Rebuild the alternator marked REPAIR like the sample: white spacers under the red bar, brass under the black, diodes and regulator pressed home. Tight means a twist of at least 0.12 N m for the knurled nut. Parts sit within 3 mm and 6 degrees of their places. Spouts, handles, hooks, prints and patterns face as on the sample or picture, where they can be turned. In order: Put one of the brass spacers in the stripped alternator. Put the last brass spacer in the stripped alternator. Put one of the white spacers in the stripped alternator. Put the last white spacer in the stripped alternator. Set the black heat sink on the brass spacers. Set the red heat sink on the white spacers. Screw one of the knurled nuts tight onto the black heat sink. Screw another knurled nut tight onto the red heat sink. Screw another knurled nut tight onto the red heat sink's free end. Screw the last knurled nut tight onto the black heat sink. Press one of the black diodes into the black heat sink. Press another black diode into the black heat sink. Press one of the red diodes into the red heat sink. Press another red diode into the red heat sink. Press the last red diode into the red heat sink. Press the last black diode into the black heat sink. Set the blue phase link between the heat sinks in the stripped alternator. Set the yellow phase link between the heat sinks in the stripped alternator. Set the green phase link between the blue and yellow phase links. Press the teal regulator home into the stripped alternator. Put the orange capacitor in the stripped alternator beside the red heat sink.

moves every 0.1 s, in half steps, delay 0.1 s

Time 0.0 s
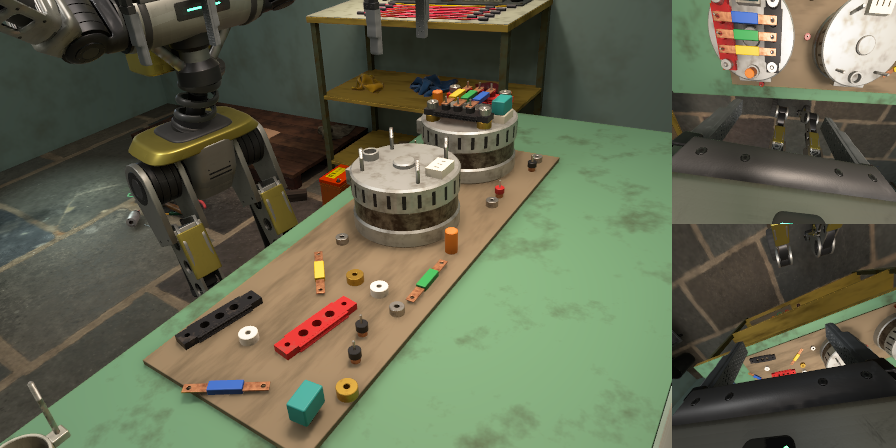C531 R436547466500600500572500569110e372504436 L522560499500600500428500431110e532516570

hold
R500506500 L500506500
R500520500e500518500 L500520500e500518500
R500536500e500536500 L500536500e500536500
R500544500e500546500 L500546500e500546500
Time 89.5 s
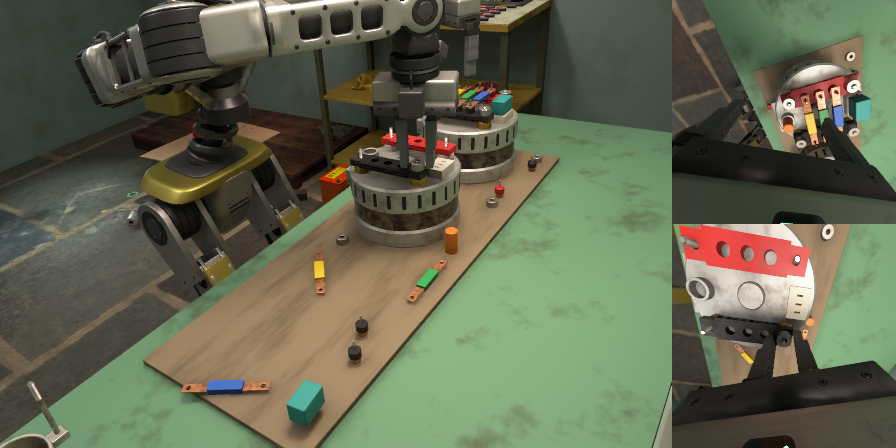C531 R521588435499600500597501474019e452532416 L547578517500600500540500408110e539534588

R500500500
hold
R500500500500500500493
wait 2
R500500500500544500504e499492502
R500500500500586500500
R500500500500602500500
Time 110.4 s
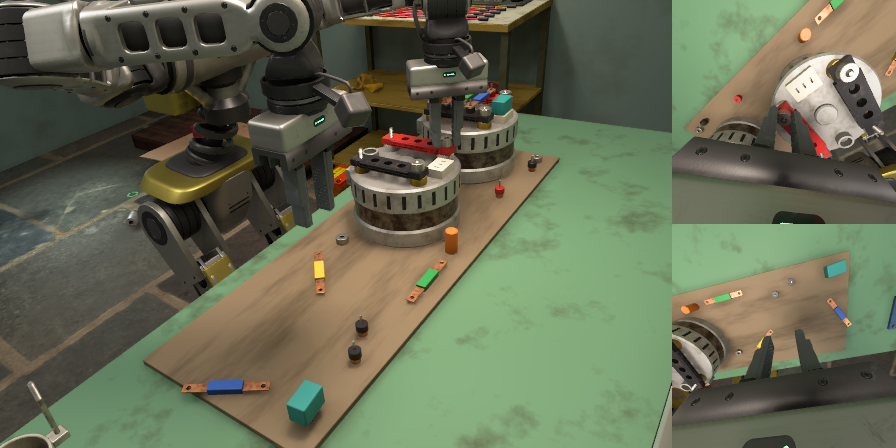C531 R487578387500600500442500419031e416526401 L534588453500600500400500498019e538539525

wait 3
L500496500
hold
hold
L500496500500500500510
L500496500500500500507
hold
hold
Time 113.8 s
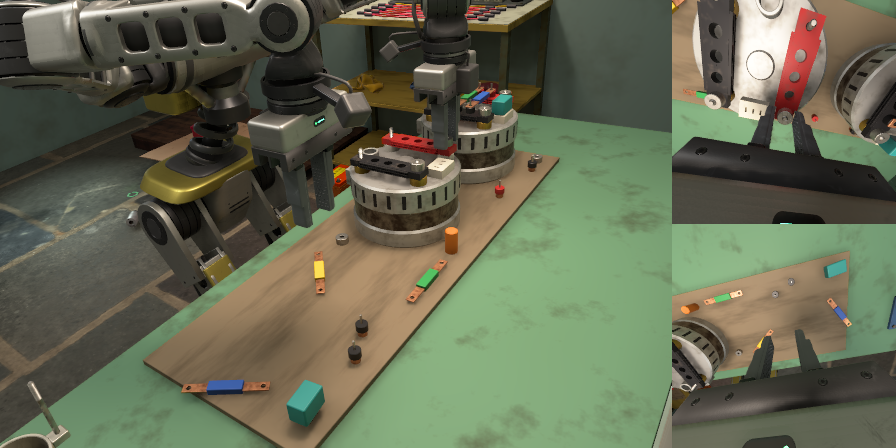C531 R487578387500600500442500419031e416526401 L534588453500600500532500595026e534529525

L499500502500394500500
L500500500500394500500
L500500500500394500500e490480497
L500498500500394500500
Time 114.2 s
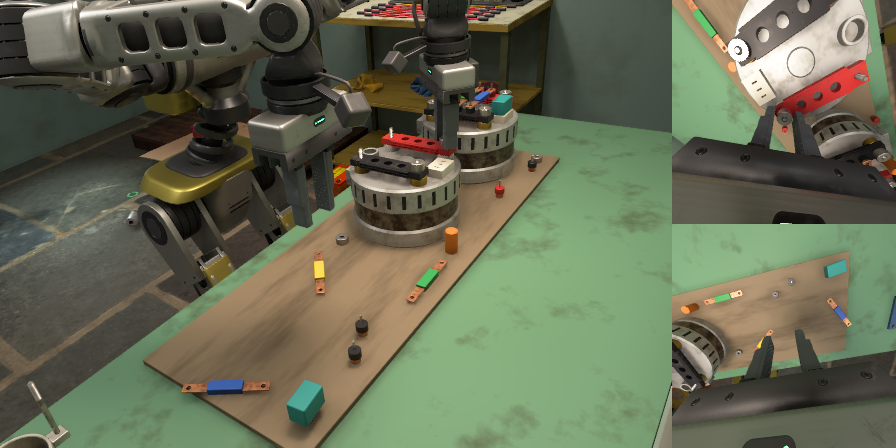C531 R487578387500600500442500419031e416526401 L534588453500600500454500589026e533525525

L500500500500394500500
L500500500500394500500
L500500500500418500500
L500498500500460500500
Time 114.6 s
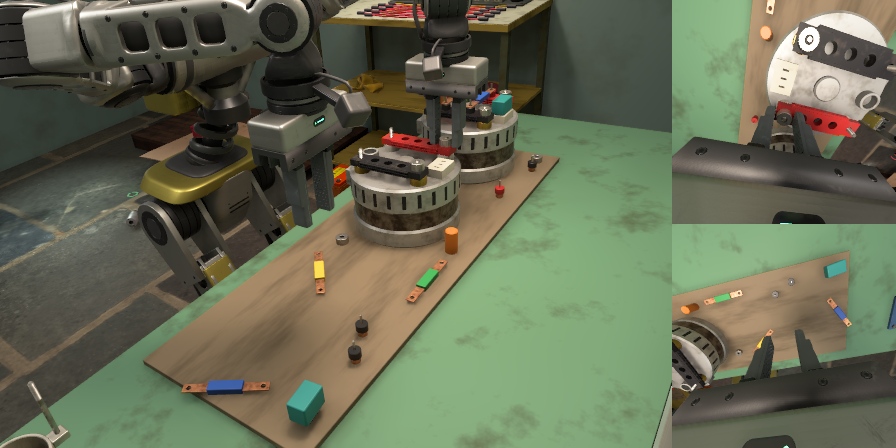C531 R487578387500600500442500419031e416526401 L534588453500600500409500541026e531522524

hold
hold
L500502500500502500488
hold
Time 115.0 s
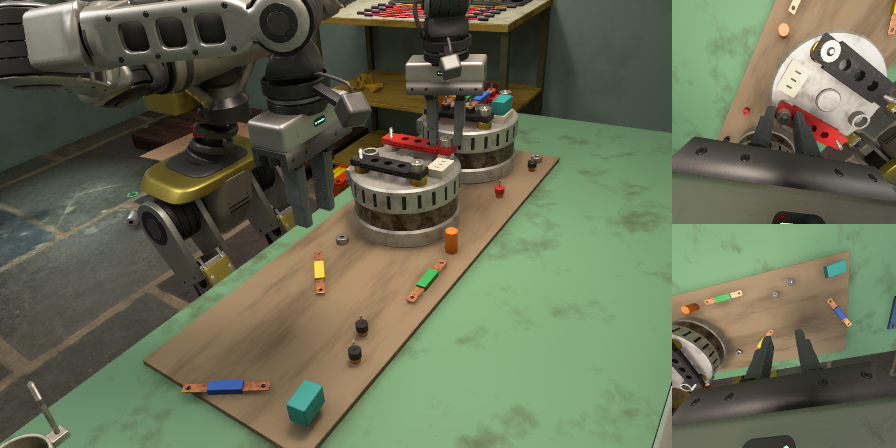C531 R487578387500600500442500419031e416526401 L534588453500600500405500532025e531522524

hold
hold
L500500500500500500493
L500500500500500500504
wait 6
L500502500
hold
hold
Le494490498
Le483474496
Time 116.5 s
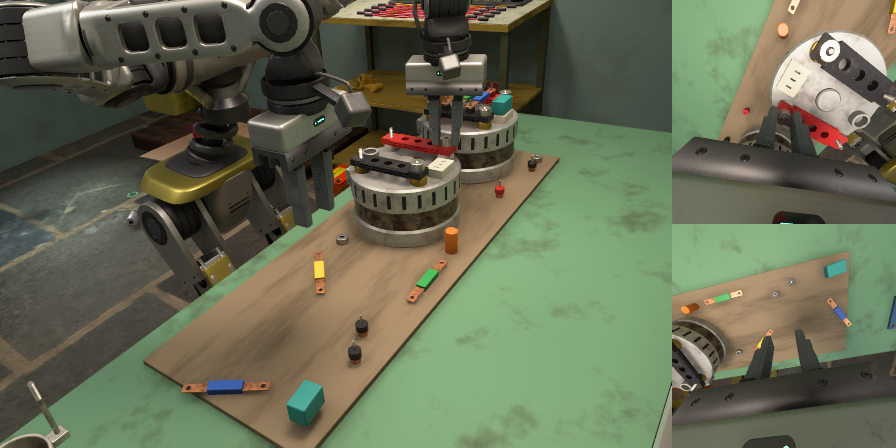C531 R487578387500600500442500419031e416526401 L534588453500600500405500532019e531521524

Le474464491
Le468464489
Le466466488
R500500500 Le466468485
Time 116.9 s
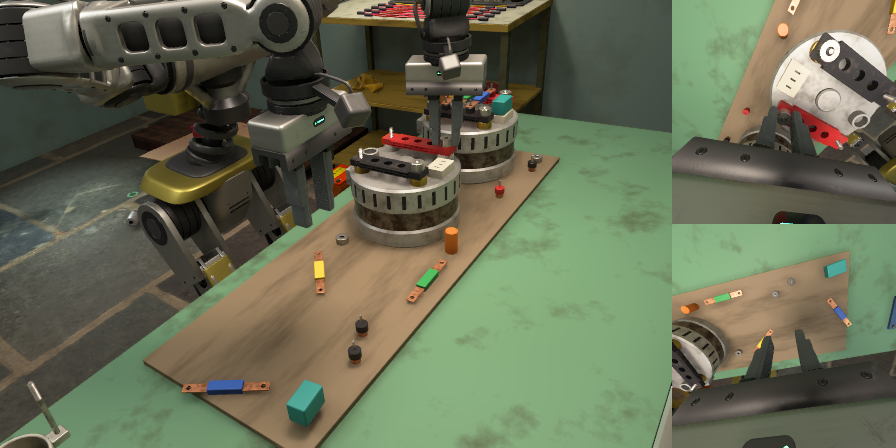C531 R487578387500600500442500419031e416526401 L534588453500600500405500532019e524514522

Le464470484
L500502500500528500500
L500502500500570500500e518514507
L500502500500598500500
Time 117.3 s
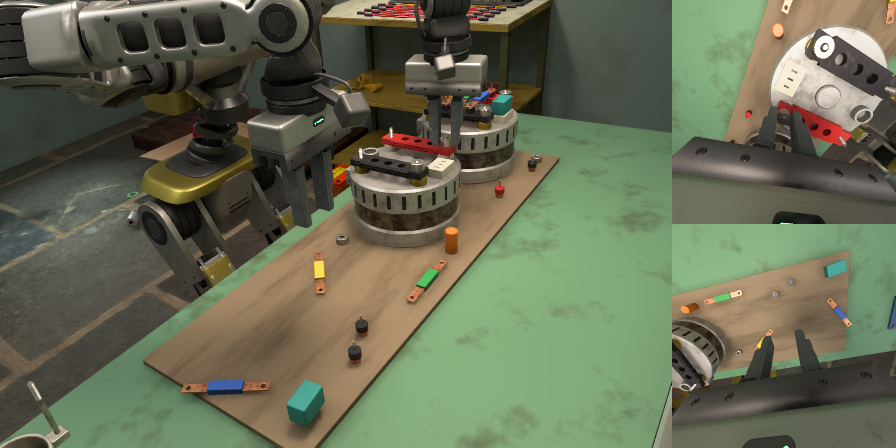C531 R487578387500600500442500419031e416526401 L534588453500600500421500562019e522511521

L500502500500606500500
L501502498500608500500
L501502498500608500500
L501502498500608500500
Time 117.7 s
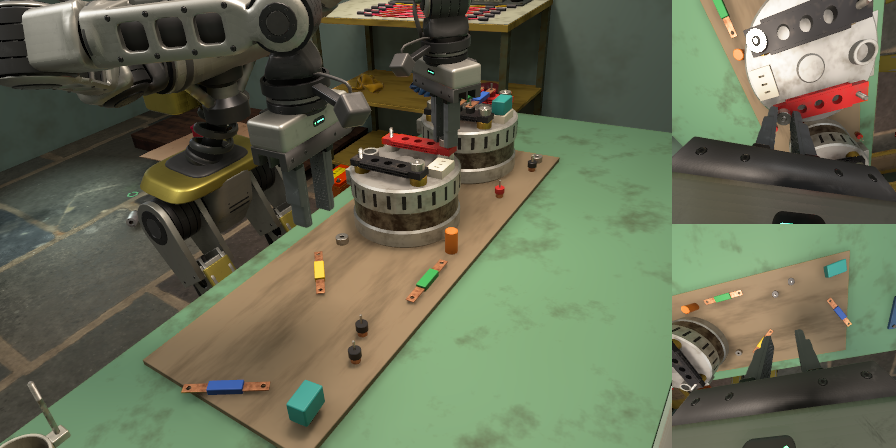C531 R487578388500600500442500419031e416526401 L534588453500600500489500599019e526516523

L501502498500608500500
L501502498500608500500
L503502497500608500500
L503502497500606500500e510518503
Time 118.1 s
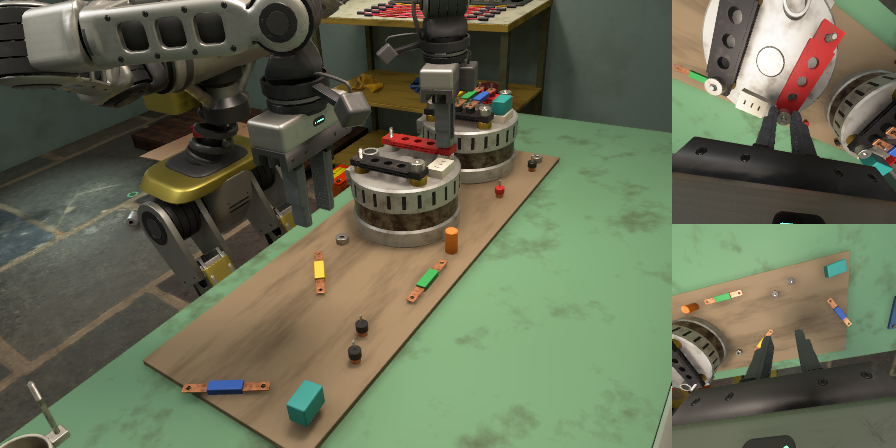C531 R487578388500600500442500419031e416526401 L534588453500600500555500583019e530520524

L503502497500606500500
L501502496500608500500
L501502496500608500500
L501502496500608500500
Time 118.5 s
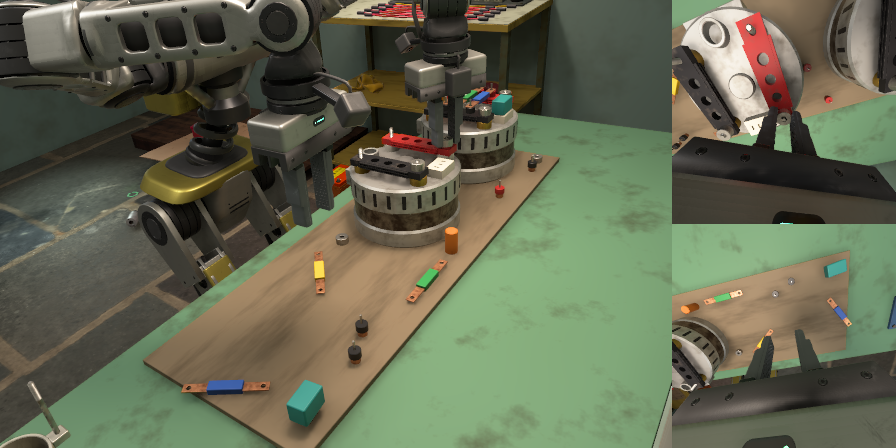C531 R487578388500600500442500419031e416526401 L534588454500600501600500509019e532524525

L501502496500608500500e507514501
L501502496499608502500
L499502494499608502500
L498502496499608502500
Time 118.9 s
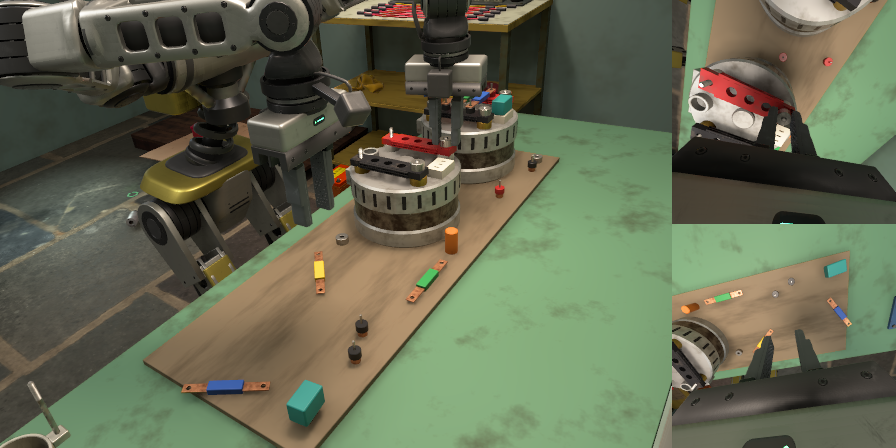C531 R487578388500600500442500419031e416526401 L535588454501600501576500435019e534527525

L498502496499608502500
L498502496499608502500
L498502496499606502500e504512501
L497502497499606502500
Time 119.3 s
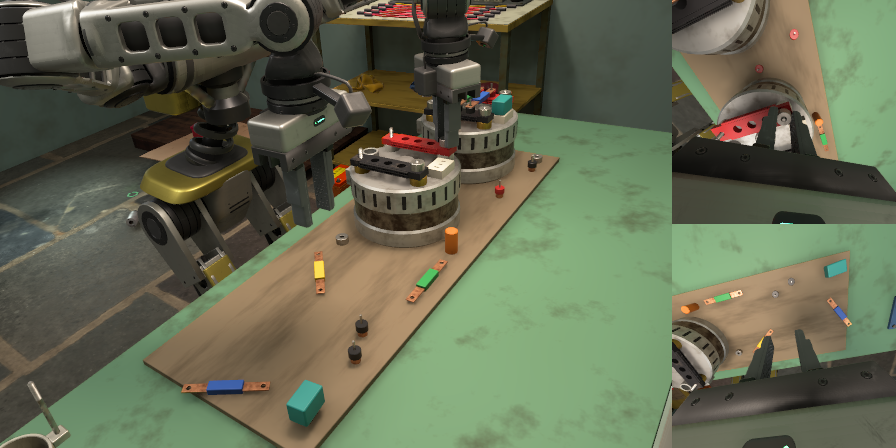C531 R487578388500600500442500419031e416526401 L535588453501600500517500401019e535530525

L497502497500608500500
L497502497502608501500
L497502497502608501500
L498502499502608501500
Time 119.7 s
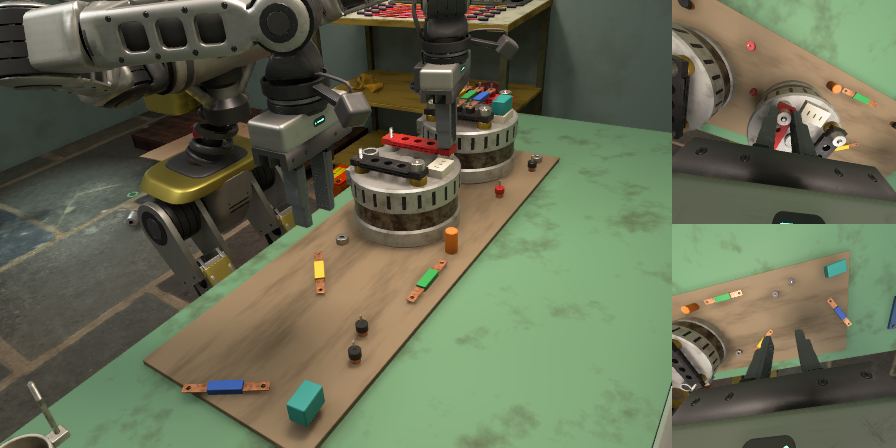C531 R487578388500600500442500419031e416526401 L535588453500600500434500425019e536533525

L498502499502608501500e502506501
L498502499500584500500
L498500499500548500500
L498500499500524500500
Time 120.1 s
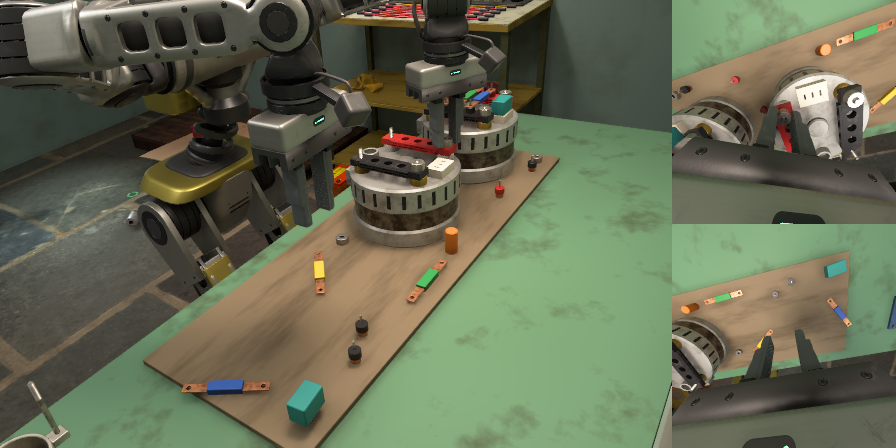C531 R487578387500600500442500419031e416526401 L534588453500600500406500465019e536533525

L500500500500516500500
L500500500500514500500
L500500500500514500500
L500500500500514500500
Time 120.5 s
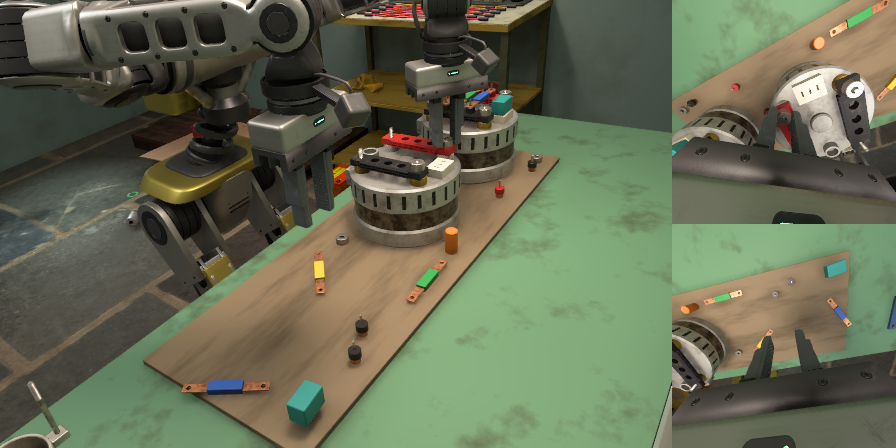C531 R487578387500600500442500419031e416526401 L534588453500600500403500476019e536534525

L500500500500514500500
L500500500500516500500
L500500500500516500500
L500500500500514500500
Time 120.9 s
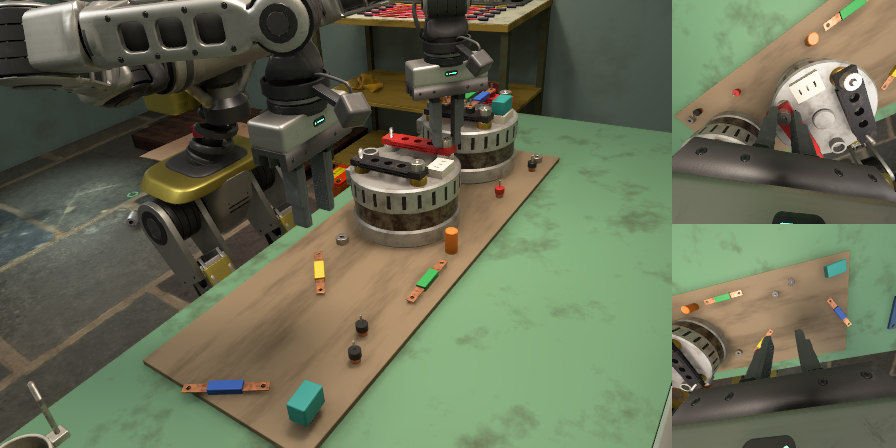C531 R487578387500600500442500419031e416526401 L534588453500600500401500488019e537534525

L498500499500514500500
L490502497500518500500e506544492
L490500500500516500500e510598485
Re500494503 L496500505e506604489
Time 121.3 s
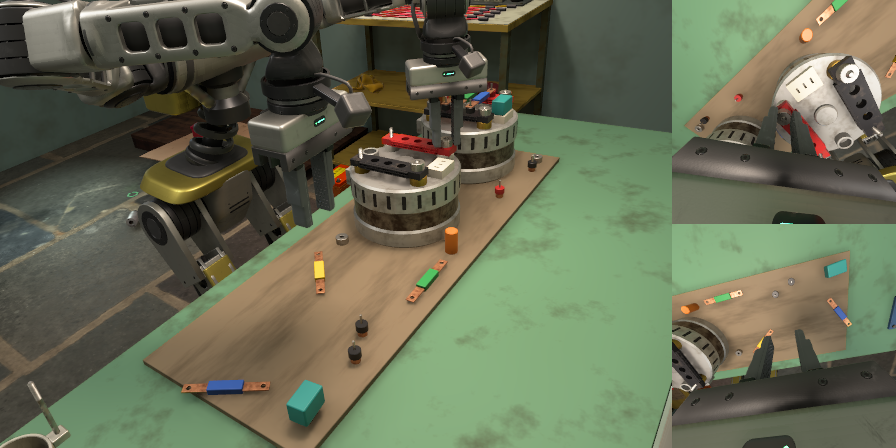C531 R487578387500600500442500419031e416526401 L534588453501600500400501500019e538544524

Le501558493
L499500504
hold
hold
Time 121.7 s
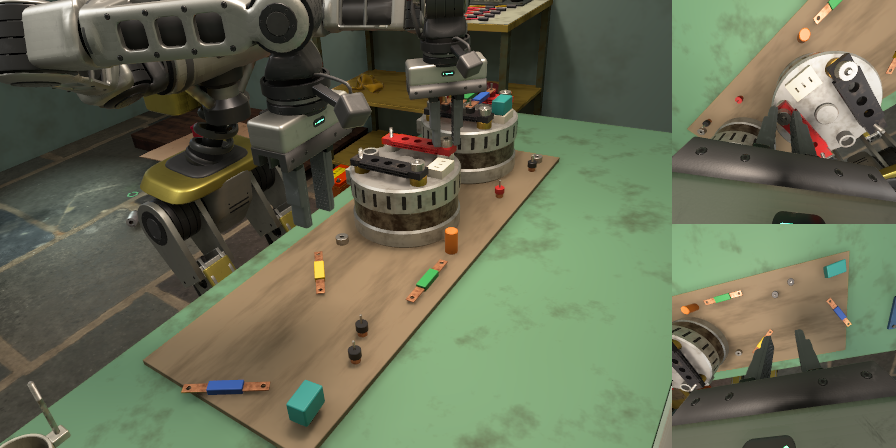C531 R487578387500600500442500419031e416525402 L534588453501600499400501500019e538551523

L497500503502498501510
L497500503502498501508
L499500502499500502500
hold
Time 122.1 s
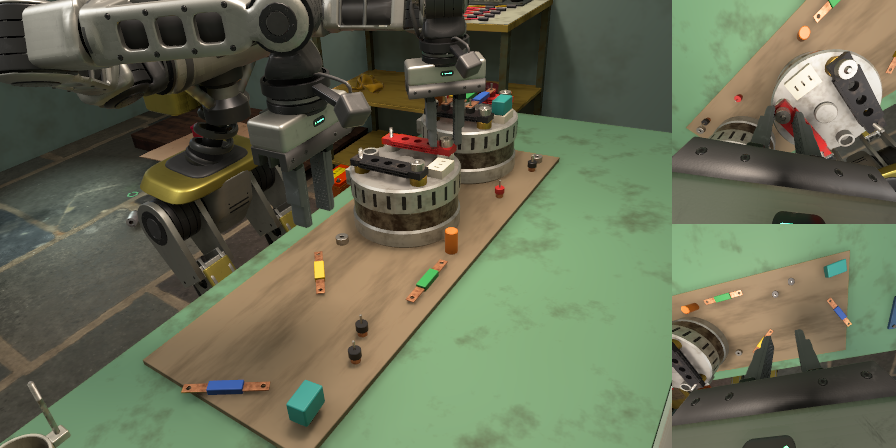C531 R487578387500600500442500419031e416525402 L534588453500600499400500500027e538551524

L503500497502482501500e499486502
L503500497502440501500e500464503
L501500498500406500500
L500500500500392500500
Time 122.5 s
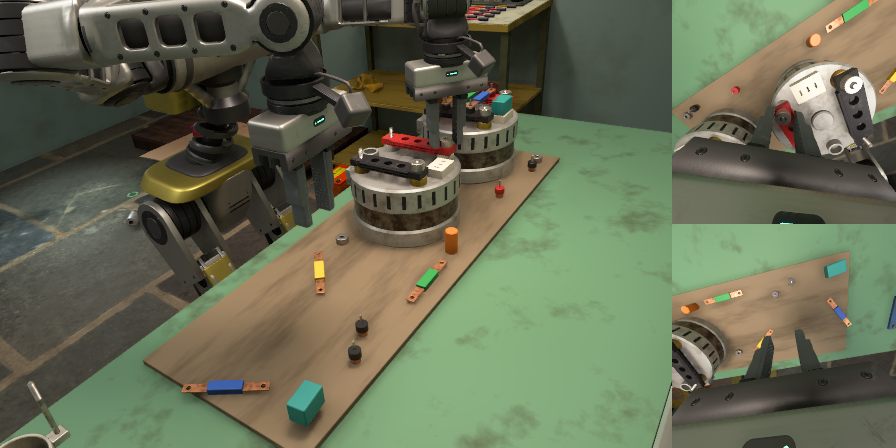C531 R487578387500600500442500419031e416525402 L534588453500600500408500462027e538547524

L500502500500390500500
L500500500500392500500
L500500500500392500500
L500500500500390500500
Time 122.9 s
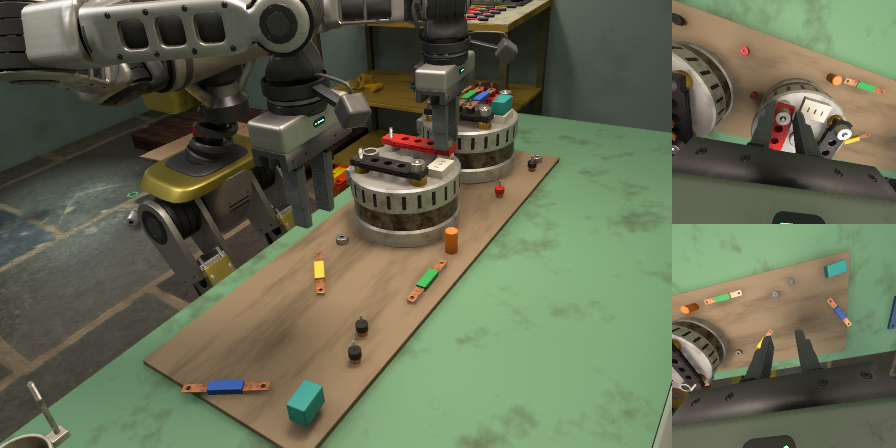C531 R487578387500600500442500419031e416525402 L534588453500600500464500407027e538547524

L500500500500390500500
L500500500500392500500
L500500500500392500500
L500500500500390500500
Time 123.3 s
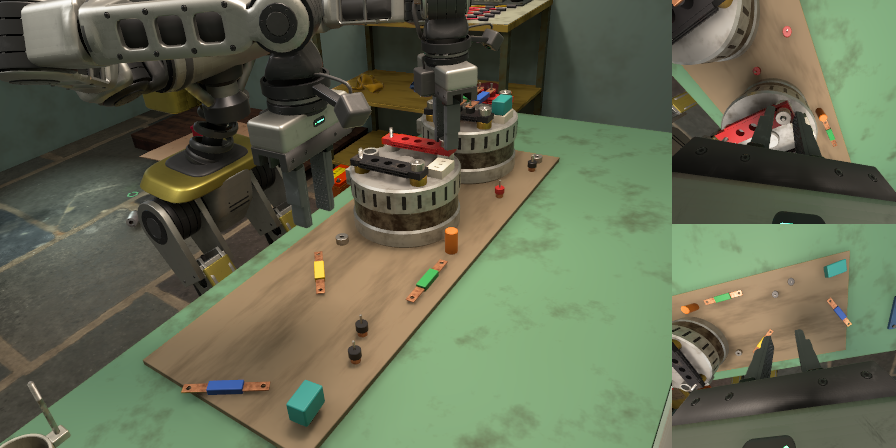C531 R487578387500600500442500419031e416525402 L534588453500600500544500410027e538547524

L500500500498390499500
L500500500498392499500
L500500500500392500500e498492499
L500500500500390500500
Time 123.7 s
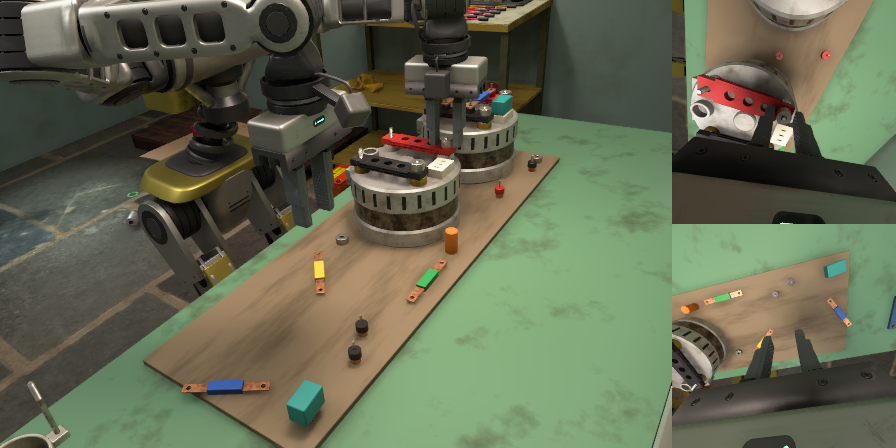C531 R487578387500600500442500419031e416525402 L534589453500600500595500470027e538546524

L500498500500390500500
L500498500500390500500
L500500500500390500500
L500500500500392500500
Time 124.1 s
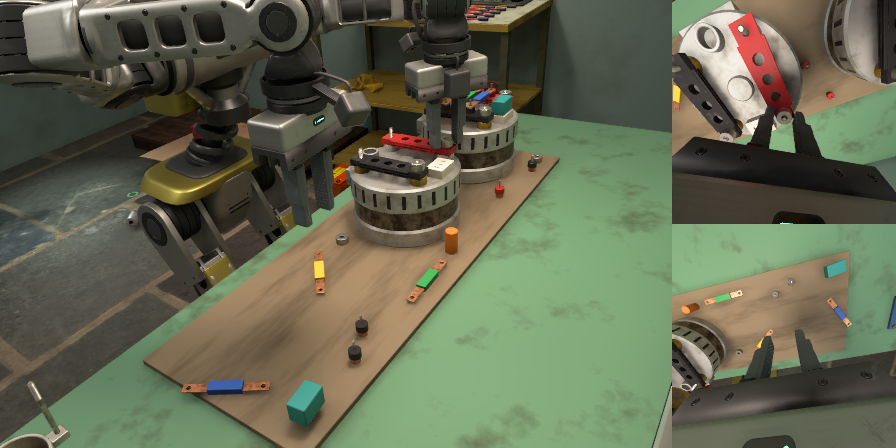C531 R487578387500600500442500419031e416525402 L534588453500600501587500549027e538546524

L500500500498392499500
L500500500498390499500
L500500500500390500500
L500500500500392500500
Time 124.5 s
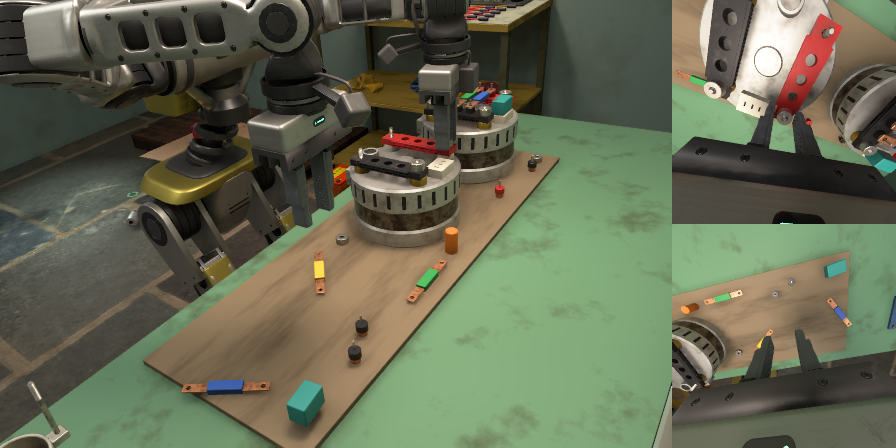C531 R487578387500600500442500419031e416526402 L534588453500600500514500599027e538546524

L500500500500392500500
L500500500500390500500
L500500500500390500500
L500500500500392500500
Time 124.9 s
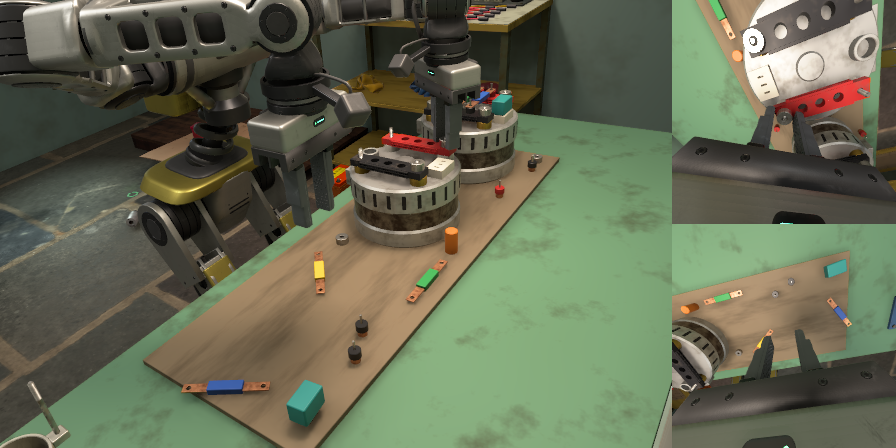C531 R487578387500600500442500419031e416526402 L534588453500600500437500578027e538545524

L500500500500406500500
L500500500500434500500
L500500500500456500500
L500500500500466500500
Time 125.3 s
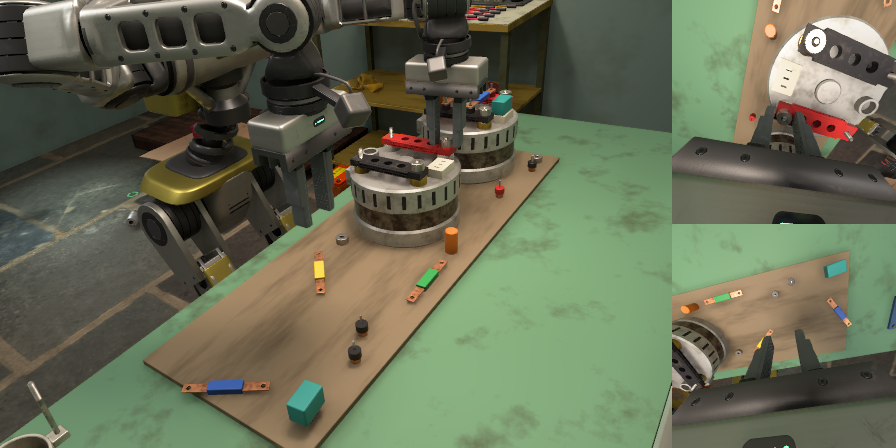C531 R487578387500600500442500419031e416526402 L534588453500600500410500544027e538545524

L500500500500466500500
L498500499500470500500e499482502
L498500499500482500500e495446506
L500500500500492500500e494444511
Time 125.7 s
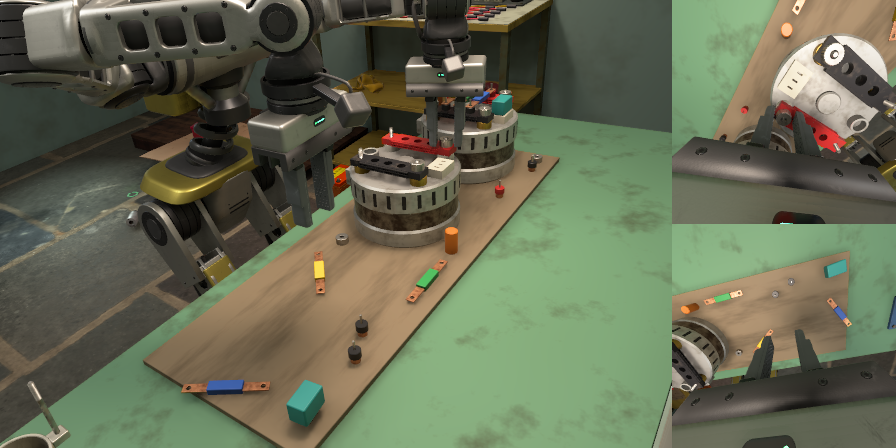C531 R487578387500600500442500419031e416525402 L534588453500600501403500525027e537540524

hold
hold
hold
L500500500500500500487
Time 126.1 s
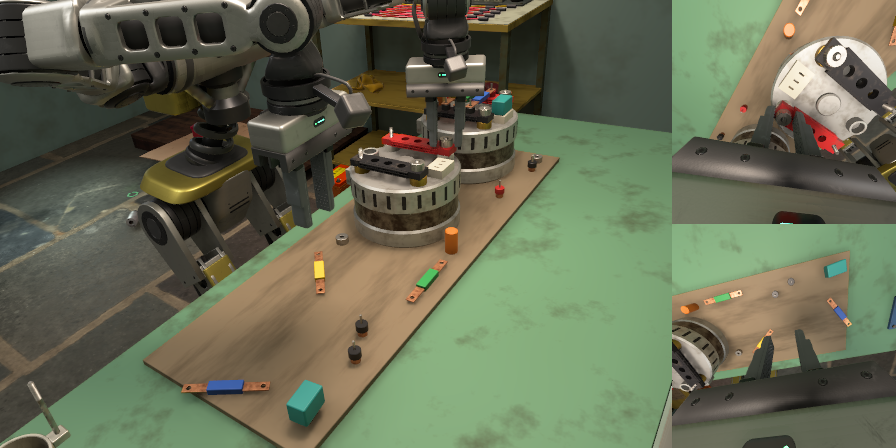C531 R487578387500600500442500419031e416525402 L534588453500600500403500524027e537537525

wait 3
L500500500500500500494
hold
hold
L500500500500544500500
L500500500500588500500
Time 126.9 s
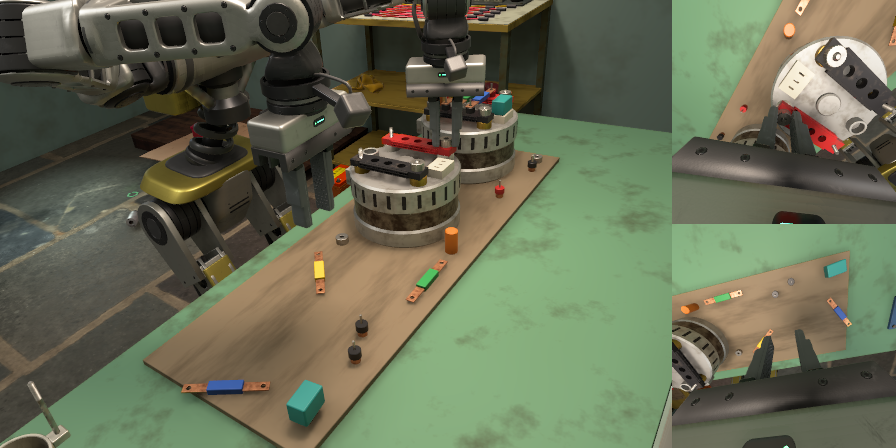C531 R487578387500600500442500419031e416525402 L534588453500600500404500527019e537537525

L500500500500604500500
L502500501500604500500
L503500500500606500500
L503500500500606500500
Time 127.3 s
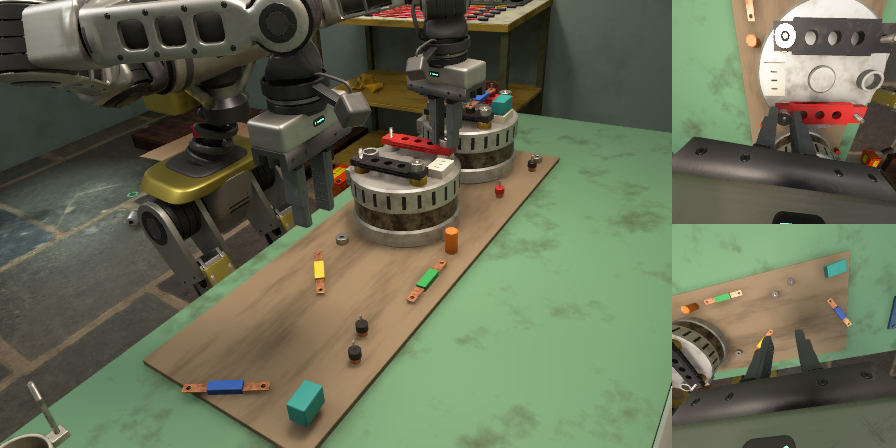C531 R487578387500600500442500419031e416525402 L534588453500600500459500591019e537539525

L503500500500604500500
L503500500500604500500
L501500498500604500500
L503500497500606500500
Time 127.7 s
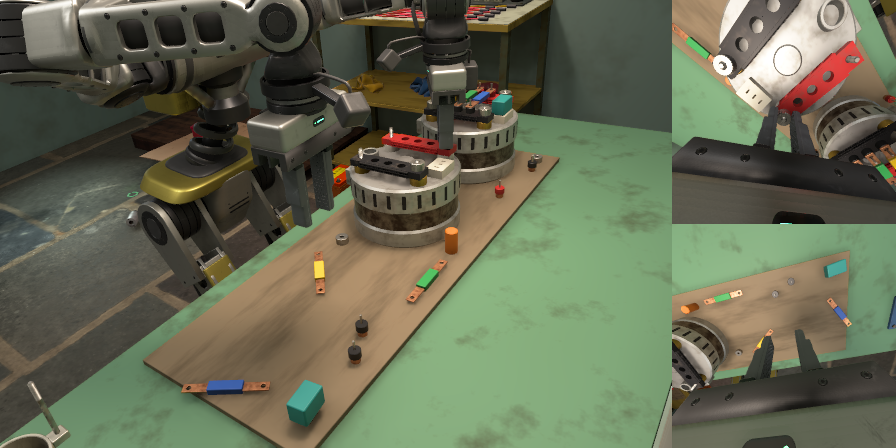C531 R487578388500600500442500419031e416525402 L534588453500600500526500597019e538540525

L503498497500606500500
L503498497498604499500
L503498497498604499500
L501498496498606499500
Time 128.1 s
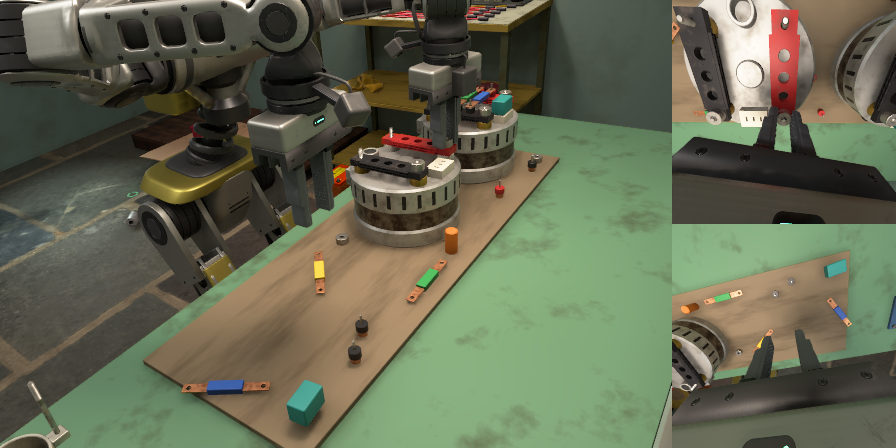C531 R487578388500600500442500419031e416525402 L534588454500600501586500550018e538541525

L501498496498606499500
L501498496498606499500
L501498496499606502500
L499498494499606502500
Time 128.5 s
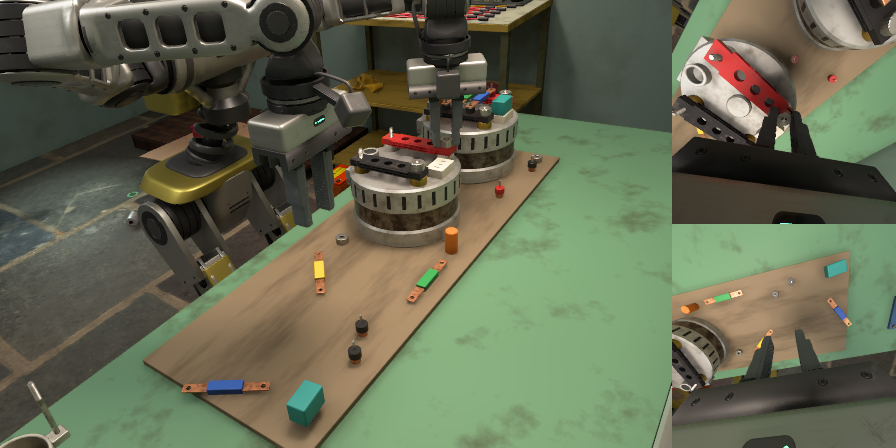C531 R487578388500600500442500419031e416525402 L534588454500600501597500474018e538542525

L498498496500604500500
L498498496500604500500
L498498496499606502500
L498498496499606502500
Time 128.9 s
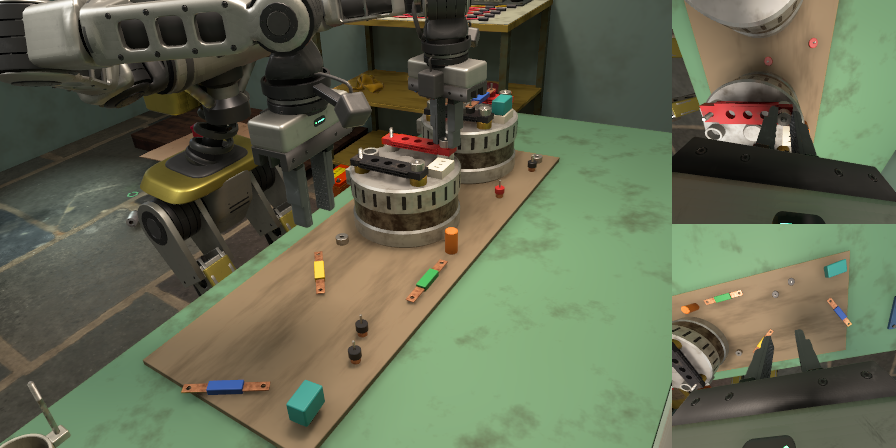C531 R487578388500600500442500419031e416525402 L535589453501600500550500413018e538543525

L497498497500606500500
L497498497500606500500
L497498497500606500500
L497498497500606500500
